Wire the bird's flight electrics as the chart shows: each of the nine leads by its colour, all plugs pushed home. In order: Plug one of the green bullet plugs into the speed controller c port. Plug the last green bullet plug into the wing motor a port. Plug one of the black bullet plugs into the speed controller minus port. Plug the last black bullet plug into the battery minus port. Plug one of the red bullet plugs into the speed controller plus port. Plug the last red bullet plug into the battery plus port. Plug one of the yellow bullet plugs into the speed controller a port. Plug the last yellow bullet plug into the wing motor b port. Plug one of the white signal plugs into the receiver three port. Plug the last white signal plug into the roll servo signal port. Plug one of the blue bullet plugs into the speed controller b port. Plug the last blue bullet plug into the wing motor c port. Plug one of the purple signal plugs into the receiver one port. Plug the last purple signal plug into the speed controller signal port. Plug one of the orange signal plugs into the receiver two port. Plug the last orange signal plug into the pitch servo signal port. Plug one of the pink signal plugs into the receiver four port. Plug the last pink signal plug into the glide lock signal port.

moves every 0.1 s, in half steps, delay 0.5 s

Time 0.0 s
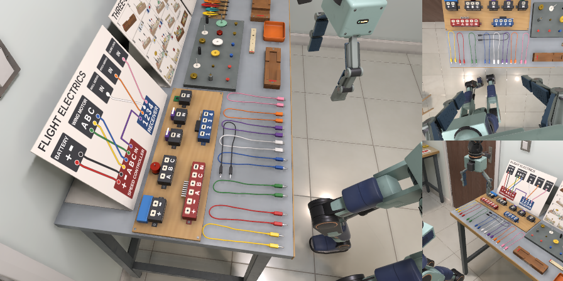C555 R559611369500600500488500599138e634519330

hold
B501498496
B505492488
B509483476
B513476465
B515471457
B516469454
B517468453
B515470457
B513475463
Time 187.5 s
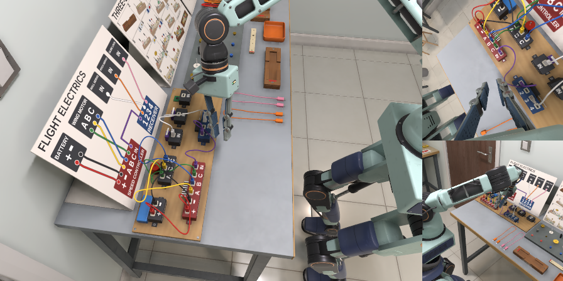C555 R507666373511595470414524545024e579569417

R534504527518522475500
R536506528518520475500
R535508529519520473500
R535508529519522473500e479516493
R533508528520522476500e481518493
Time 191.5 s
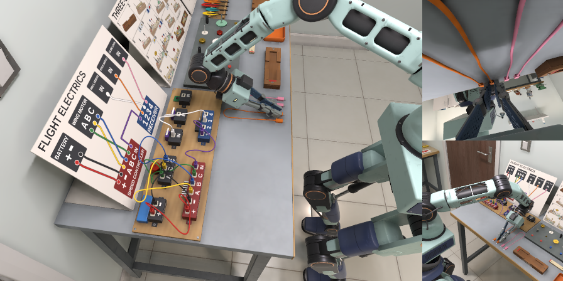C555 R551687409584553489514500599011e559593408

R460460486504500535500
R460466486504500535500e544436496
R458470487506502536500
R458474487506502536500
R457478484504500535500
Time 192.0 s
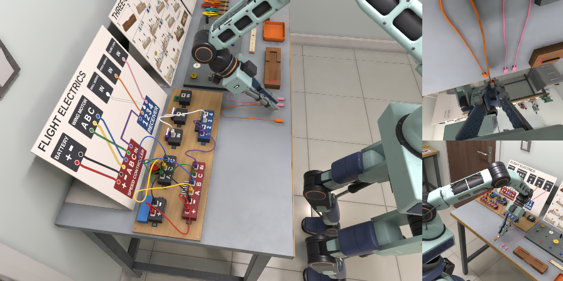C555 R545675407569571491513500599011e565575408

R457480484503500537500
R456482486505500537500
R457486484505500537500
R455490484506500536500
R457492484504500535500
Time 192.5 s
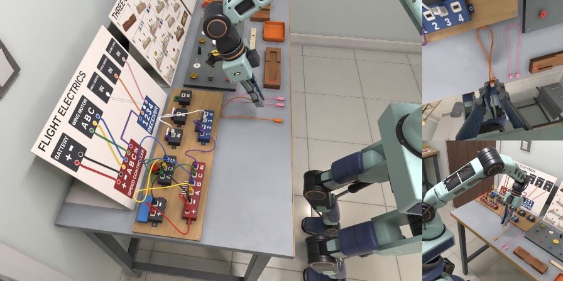C555 R534667403542591495513499599011e577557405

R457494484503500537500e534472489
R457498484505500537500e530476487
R457500484506500536500
R457504484506500536500
R456508486505500537500
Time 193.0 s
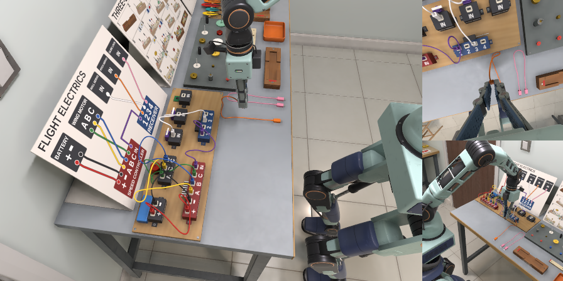C555 R521663398509600500513499599011e587544400

R458514485505500537500
R461518484506500534500
R469522486505500527500
R479520488502500519500
R484522491501500516500
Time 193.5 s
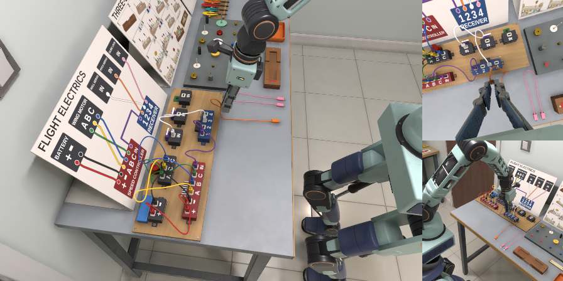C555 R510663394475597504514499599011e593538395

R483516494502500514500
R481518498505500509500
R487528500
R493522501
hold
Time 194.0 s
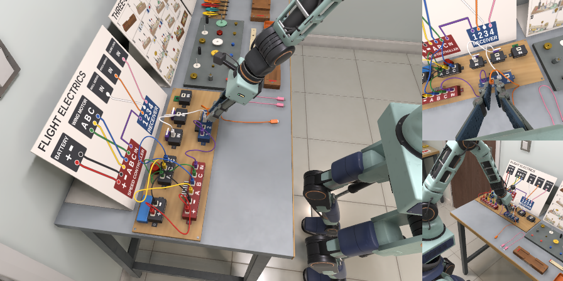C555 R501669390451587506514500599011e584535378

R500500500
hold
R500502500
hold
hold
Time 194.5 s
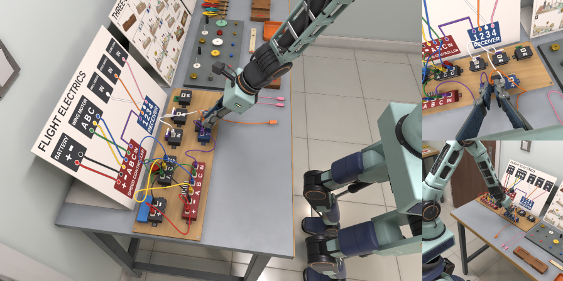C555 R498674389447584508513499599011e573538364

hold
hold
hold
hold
hold
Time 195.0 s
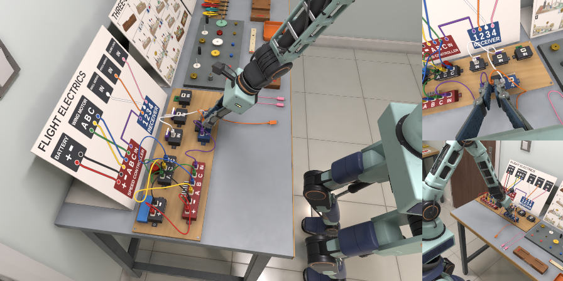C555 R498674389447584508514499599011e573538364

hold
hold
hold
hold
hold
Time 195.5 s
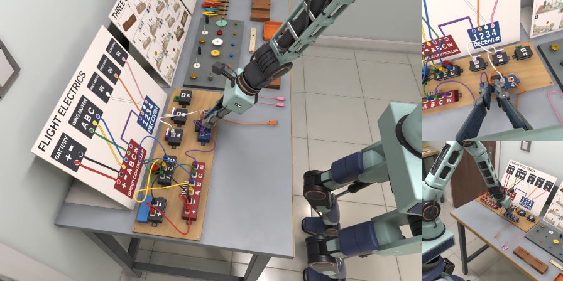C555 R498674389447584508514499599011e573538364

hold
hold
hold
hold
hold
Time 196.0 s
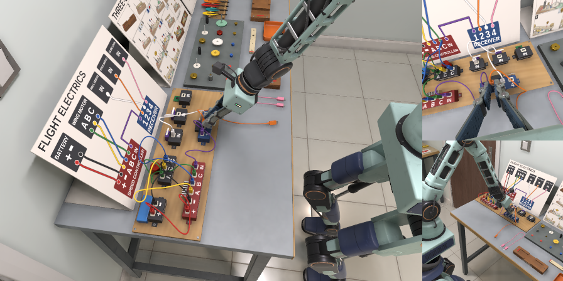C555 R498674389447584508514499599011e573538364

hold
hold
hold
hold
hold
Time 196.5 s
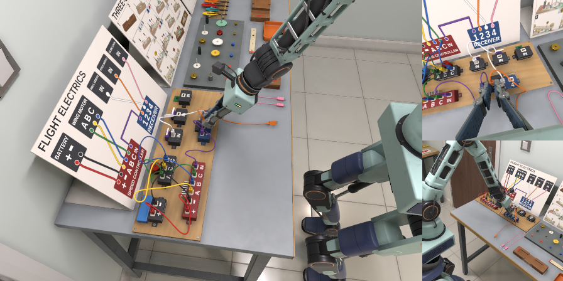C555 R498674389447584508514499599011e573538364

hold
hold
hold
hold
hold
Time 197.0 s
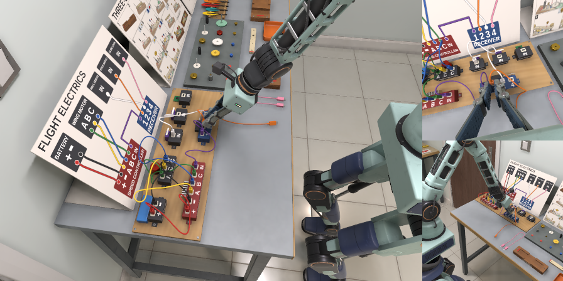C555 R498674389447584508514499599011e573538364

hold
hold
hold
hold
hold
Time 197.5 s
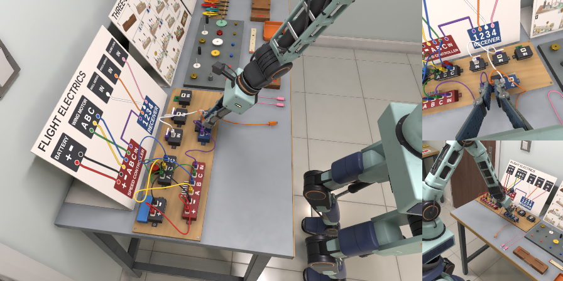C555 R498674389447584508514499599011e573538364

hold
hold
hold
hold
hold
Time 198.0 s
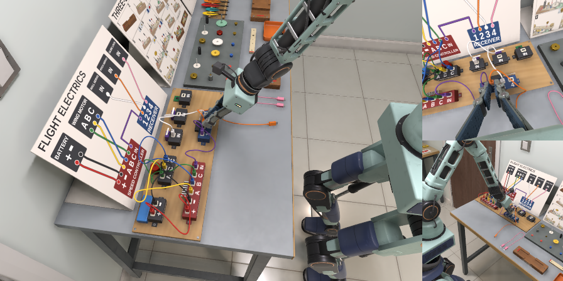C555 R498674389447584508514499599011e573538364

hold
hold
hold
hold
hold
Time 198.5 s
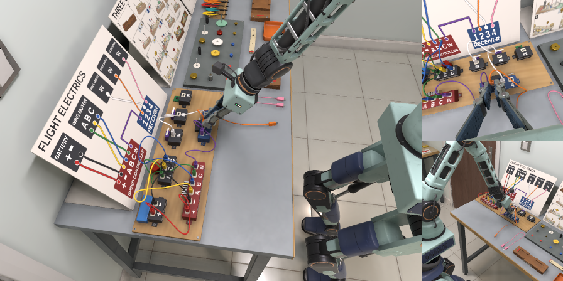C555 R498674389447584508514499599011e573538364

hold
hold
hold
R502504501
R501508503
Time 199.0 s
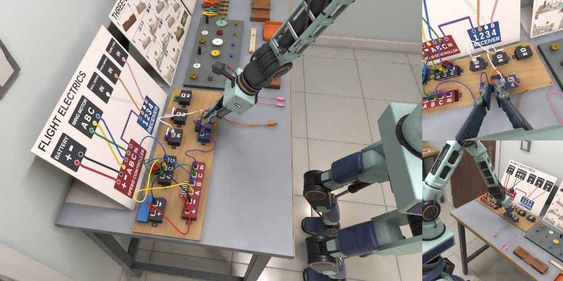C555 R498674389447584508514499599011e573538364

R501510503
R500508500
R500508500
R500510500
R500512500
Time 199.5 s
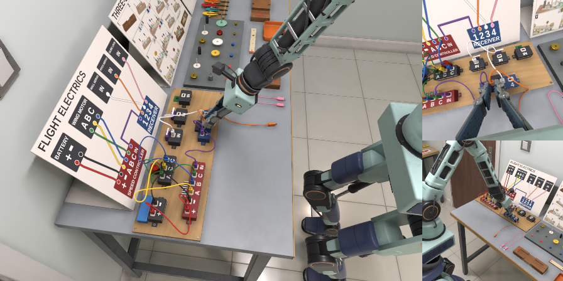C555 R498675390447584508514499599011e573539364

R500514500
R500518500
R500518500
R500516500
hold
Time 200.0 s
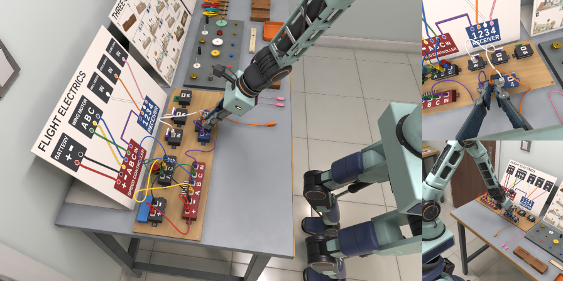C555 R498677390446584508513499599011e571540364

R501512498499500497500
hold
hold
R501508498
R501504498
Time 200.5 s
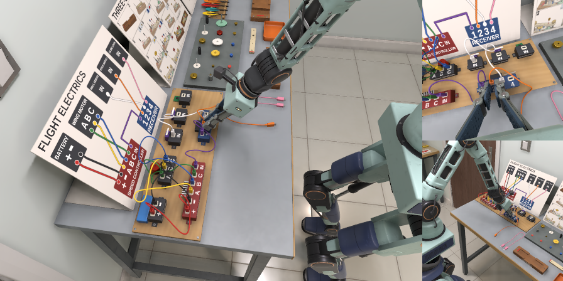C555 R498678390445583508514499599011e569541363

R501502498
R501500498
hold
hold
R503500499500500500510
R503500499500500500504
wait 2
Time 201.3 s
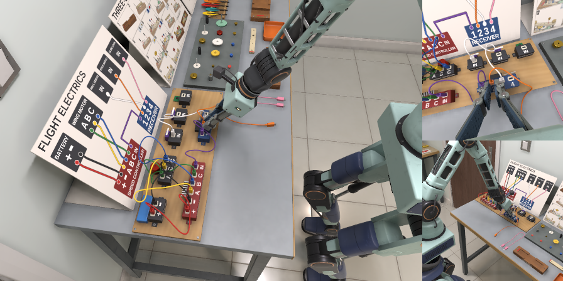C555 R498678390446584508514499599011e570541363

hold
R498500499
R500498500
R503490499
R505480498
R510470498
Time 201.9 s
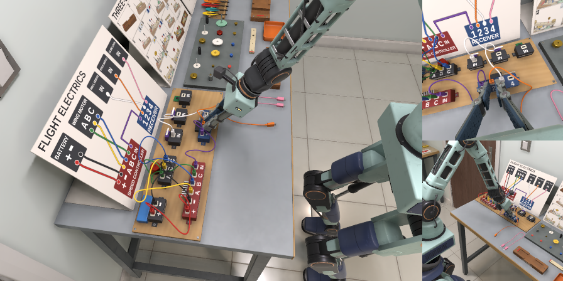C555 R498678390446584508514499599015e570541363

R514466498500500496509
R522468499498500490500
R525478503498498486500
R521494503499498484500
R509492504500498487500e546514610
